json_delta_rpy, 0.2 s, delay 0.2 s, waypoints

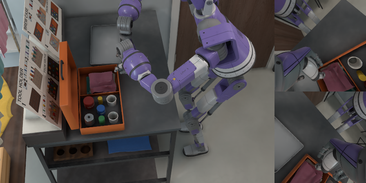R 478 -63 931, 59 19 -79, -80 -1 -60, 21, tips 15 29 124, 21 65 126, 4 64 125, -12 65 122. L 499 50 945, 61 -17 -77, 79 20 58, 20, tips 15 -29 124, 21 -64 125, 4 -64 126, -13 -65 121. Base. Camera 529 1314 2507, -6 -58 -81, -99 12 -2

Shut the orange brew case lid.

{"right": {"position": {"x": -13.5, "y": -28.6, "z": 0.0}, "rotation": {"roll": 0.3, "pitch": -0.1, "yaw": 0.0}, "grip": 0.23, "thumb": {"thumb_x": 0.0, "thumb_y": -0.2, "thumb_z": -0.3}, "index": {"index_x": 0.2, "index_y": 0.8, "index_z": -0.2}, "middle": {"middle_x": 0.7, "middle_y": 0.1, "middle_z": -0.1}, "ring": {"ring_x": 0.0, "ring_y": 0.1, "ring_z": 0.0}}, "left": {"position": {"x": 6.7, "y": 14.3, "z": 20.0}, "rotation": {"roll": -8.2, "pitch": 1.7, "yaw": 12.7}, "thumb": {"thumb_x": 0.0, "thumb_y": -0.1, "thumb_z": 0.0}, "index": {"index_x": -0.1, "index_y": -0.8, "index_z": 0.1}, "middle": {"middle_x": 0.0, "middle_y": -0.9, "middle_z": 0.0}, "ring": {"ring_x": 0.0, "ring_y": -0.1, "ring_z": 0.0}}, "base": {"forward": -0.3, "left": 0.0, "turn_left": 0.0}}
